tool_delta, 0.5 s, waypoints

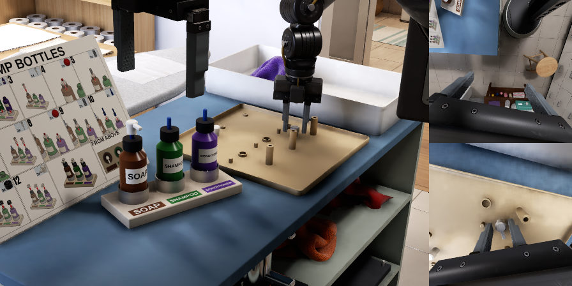R 209 623 1519, 0 100 0, 99 0 -16, 33. L -57 245 752, 0 100 0, 71 0 -71, 110. Base. Camera 650, 1 40 91, 100 -3 0

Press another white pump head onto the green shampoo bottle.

R500501502500500500467 L500500500 B500500500
